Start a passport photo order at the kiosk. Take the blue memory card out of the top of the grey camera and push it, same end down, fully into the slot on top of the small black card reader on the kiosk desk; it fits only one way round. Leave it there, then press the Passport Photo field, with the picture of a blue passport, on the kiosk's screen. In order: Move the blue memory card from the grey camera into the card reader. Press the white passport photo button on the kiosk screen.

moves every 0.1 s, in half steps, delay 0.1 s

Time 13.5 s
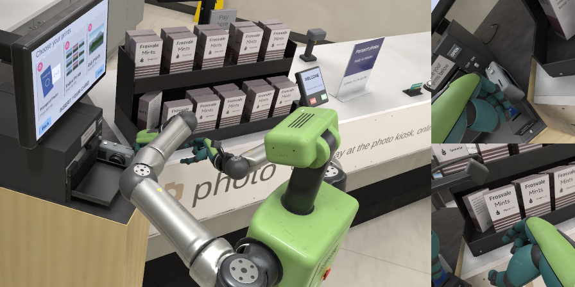C536 R514749574419556519509480598036t515512624i514581625m506544574r490540566l479539560e618721590 L480750565488599493592508461000t514459624i522446624m505449625r490457556l478458551e483702477

hold
L502500500
L506500497500500498500
L506502497
L502506500
L500506500
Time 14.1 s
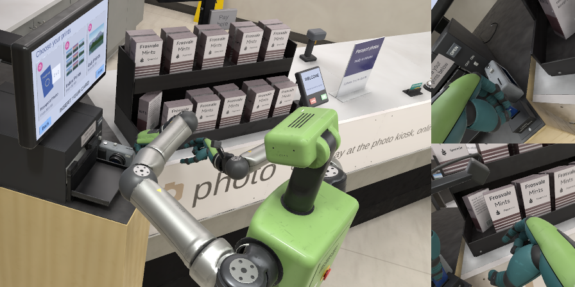C536 R514749574419556519509480598036t515512624i514581625m506544574r490540566l479539560e618721590 L481750565489599493592508461000t514459624i522446624m505449625r490457556l478458551e483702477

L500504500
L500504500
L500506500502500500500
L500508498504502499500
L499508494509502496500i499509496
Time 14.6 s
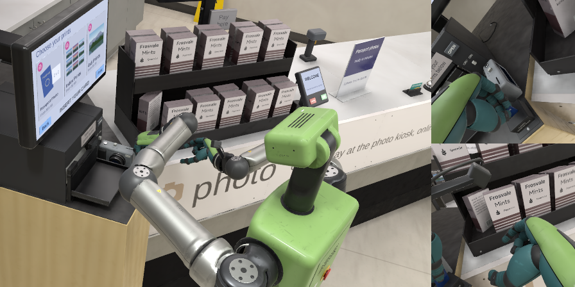C536 R514749574419556519509480598036t515512624i514581625m506544574r490540566l479539560e618721590 L481752565489599494592508462000t514459624i522446624m505449625r490457556l478458551e483703477

L499510494511500496500
L499512494511500496500
L499510496510500498500
L500510498
L500514500
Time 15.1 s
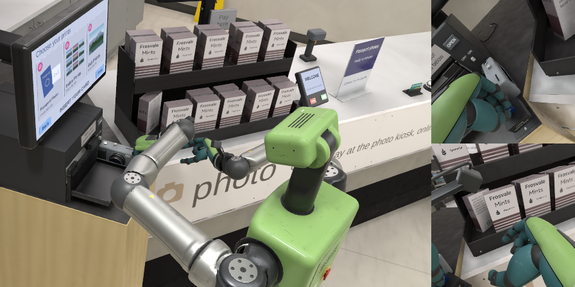C536 R514749574419556519509480598036t515512624i514581625m506544574r490540566l479539560e618721590 L481754564491600503592509462000t514459624i522446623m505449625r490457556l478458551e479705472

L502514500
R500500500 L502514500
L502512500
L502512500
L502514500
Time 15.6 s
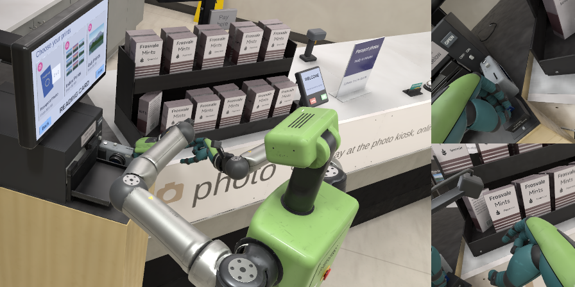C536 R514749574419556519509480598036t515512624i514581625m506544574r490540566l479539560e618721590 L481756564491600504592510462000t514459624i522446623m505449625r490457556l478458551e478706472

L500500500
hold
hold
hold
hold
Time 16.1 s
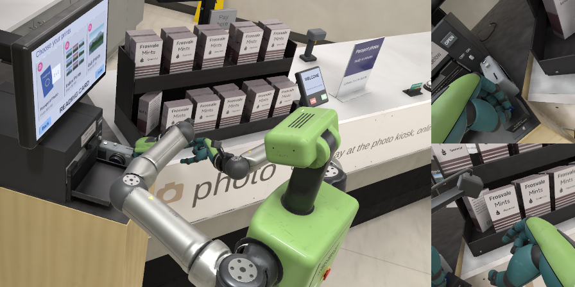C536 R514749574419556519509480598036t515512624i514581625m506544574r490540566l479539560e619721590 L481756564491600503592509462000t514459624i522446623m505449625r490457556l478458551e478706472

hold
Lt499491497i499505498m500506497
Lt500499500i500501500m500501500
Lt500501500i500499500m500499500
L502502500t500501500i500498500m500498500
Lt500502500i500498500m500498500
Lt500503500i500498500m500498500
Lt500504500i500497500m500497500
Li500497500
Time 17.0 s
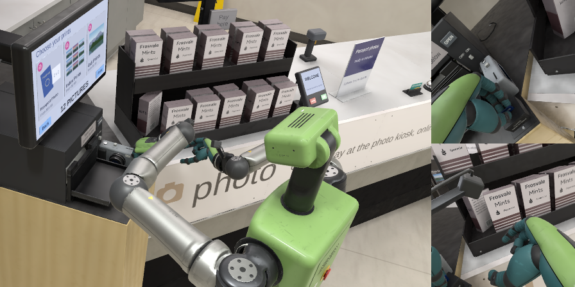C536 R514749574419556519509480598036t515512624i514581625m506544574r490540566l479539560e619721590 L481756564491600503592509462003t514462624i522443624m505445625r490457556l478458551e479706472

Li500498500
Lt500502500i500501500
L500490500i500503500
L500468500i500504500
L496450499t500501500i501501500m500497500r500501504l500501502
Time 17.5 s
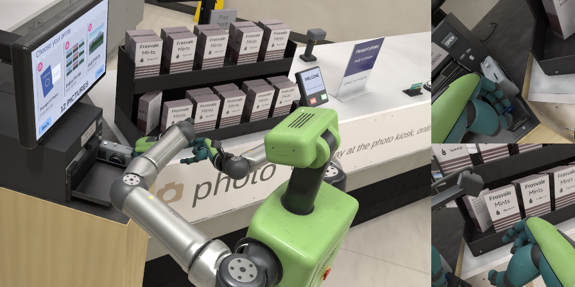C536 R514749574419556519509480598036t515512624i514581625m506544574r490540566l479539560e619721590 L481754564491600503592509462008t514466624i522442624m505443625r490457556l478458551e479706472

L493442495500498502500i501499501m501497500
L485440487502496510500t501501500i501497501m501497500r500501503l501502505
L475432476506496519500r500501505l500501504e488456480
L465430466508494529500i500498500m501499500l500500502e484450472
L458428461508490533500r500501505l500500502e484452469
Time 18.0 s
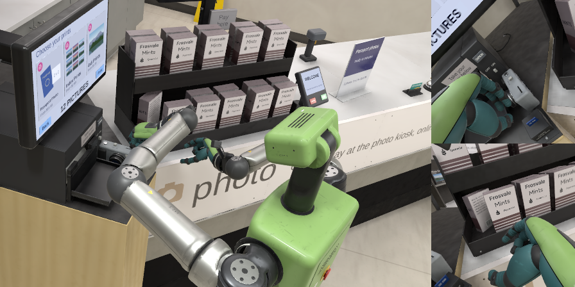C536 R514749574419556519509480598036t515512624i514581625m506544574r490540566l479539560e619721590 L477737560481598506591520465012t515467624i523441625m506440625r490459562l478460556e477698469

L455426460508490533500e486454468
L455424460508492533500e487454466
L455426458508490533500l501500502e489456465
L455428460508490533500e492460467
L456428462508492533500e492462467
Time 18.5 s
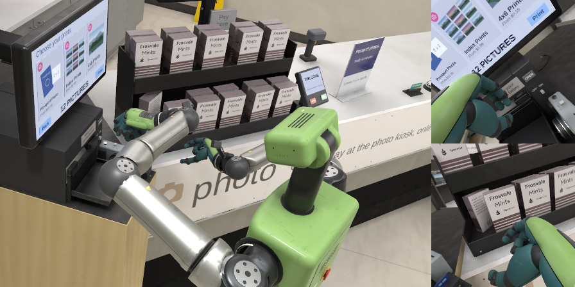C536 R514749574419556519509480598036t515512624i514581625m506544574r490540566l479539560e619721590 L464716549451587510583550476012t515467624i523440625m506439625r490460566l478461559e473685460

L455426460508492533500e493462465
L455428460508490533500e495464466
L454428460508490533500e497464466
L454432462508490533500e497468466
L454436464508492533500e498474470
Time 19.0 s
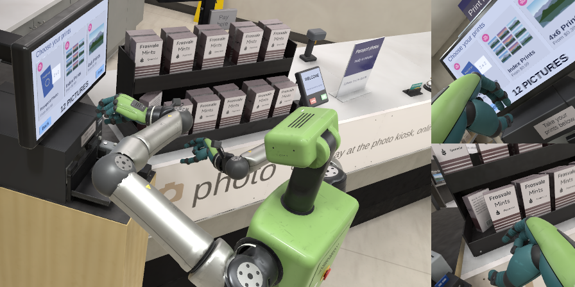C536 R514749574419556519509480598036t515512624i514581625m506544574r490540566l479539560e619721590 L450696538426566511565575487012t515467624i523440625m506439625r490460566l479461559e472675451

L453442468508492533500e496478470
L449442469508492529500e496480470
L442446473505494526500e496484468
L430454477502496522500e492490467
L431464481501496518500e492496471
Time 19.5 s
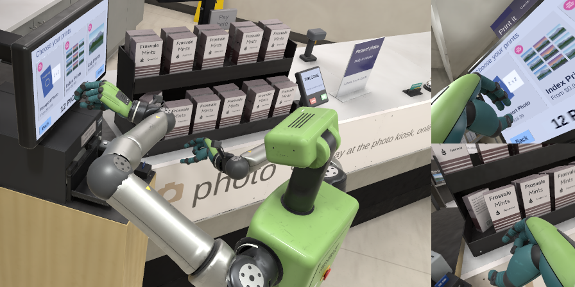C536 R515749574419556519509480598036t515512624i514581625m506544574r490540566l479539560e619721590 L435679529410543509543590495012t515467624i523440625m506439625r490460566l479461559e471669442

L444474484503498514500e494500481
L466484492502500510500
L485494497
L496498499
L500500500
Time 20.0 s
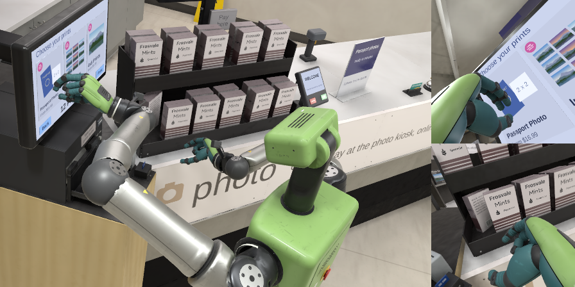C536 R514749574419556519509480598036t515512624i514581625m506544574r490540566l479539560e619721590 L425674526407535508534594497012t515467624i523440625m506439625r490460566l479461559e469668437

hold
L498500502
L494500503
L491500504
L488500502
L490500502
L490500502
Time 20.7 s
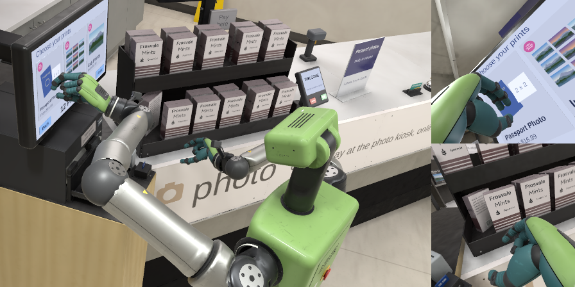C536 R514749574419556519509480598036t515512624i514581625m506544574r490540566l479539560e618721590 L423674527407535508534594497012t515467624i523440625m506439625r490460566l479461559e469669437

L488500502
L489500504
L488500502
L490500502i501499501
L500500500
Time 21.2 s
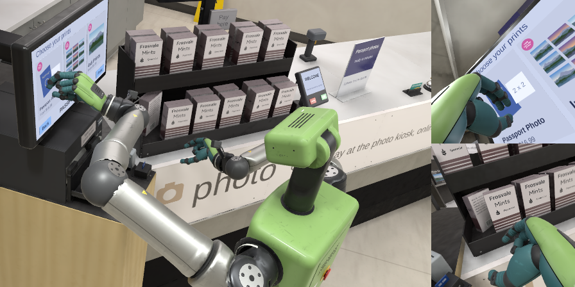C536 R515749574419556519509480598036t515512624i514581625m506544574r490540566l479539560e618721590 L420673528406534508534594497012t515467624i523441624m506439625r490460566l479461559e469670438

L500504500i501496502
L498502500
Li501496501
Li501496501
hold
Li501495501
L509502496
L527502493
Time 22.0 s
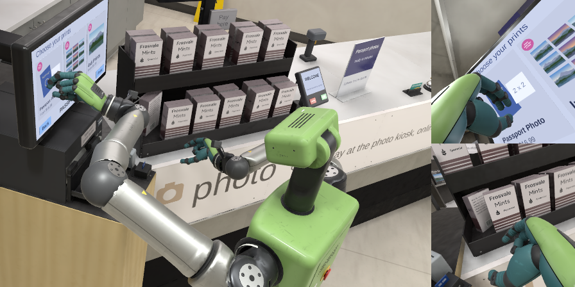C536 R515749574419556519509480598036t515512624i514581625m506544574r490540566l479539560e618721590 L420674528406534509534594497012t515467624i524441625m506439625r490460566l479461559e469670438

L548500487
L568498483i499502500e507482497
L574500482e510480500
L570500482e511484502
L558500485e509488504
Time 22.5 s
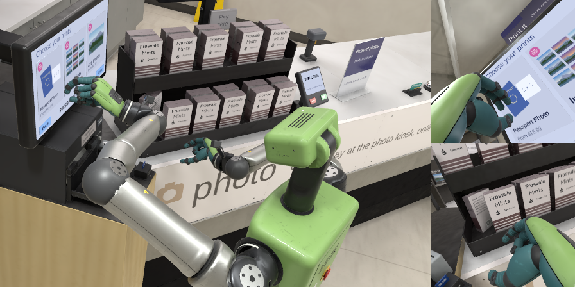C536 R514749574419556519509480598036t515512624i514581625m506544574r490540566l479539560e619721590 L434674524406534509534594497013t515467624i524438626m506439625r490460566l479461559e470667437

L545500489
L525500493
L509500496
hold
hold
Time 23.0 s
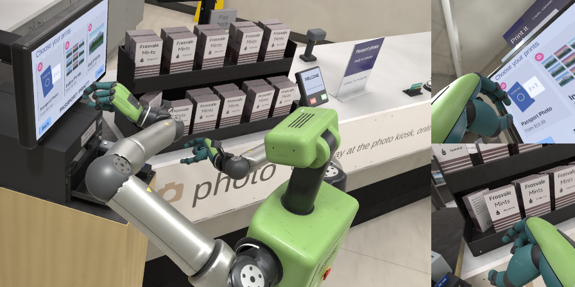C536 R514749574419556519509480598036t515512624i514581625m506544574r490540566l479539560e619721590 L444674521407534509534594497013t515467624i523439626m506439625r490460566l479461559e471665437

hold
hold
hold
hold
hold
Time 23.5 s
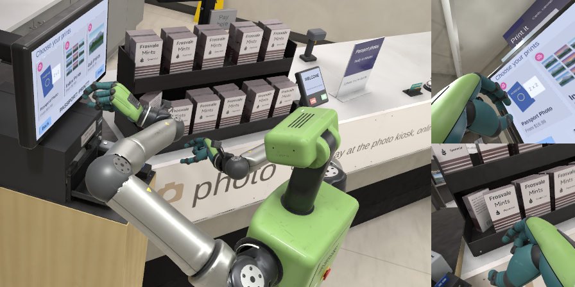C536 R514749574419556519509480598036t515512624i514581625m506544574r490540566l479539560e619721590 L444674521407535508534594497013t515467624i523439626m506439625r490460566l479461559e471665437

hold
hold
hold
hold
hold
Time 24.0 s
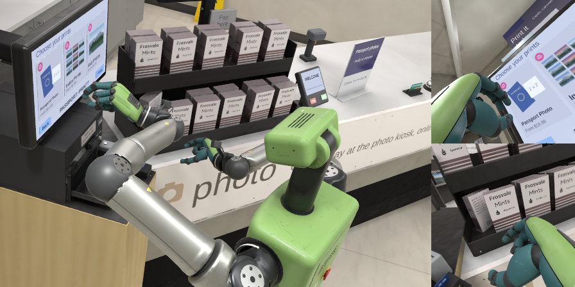C536 R514749574419556519509480598036t515512624i514581625m506544574r490540566l479539560e619721590 L444674521407535508534594497013t515467624i523439626m506439625r490460566l479461559e471665437

done
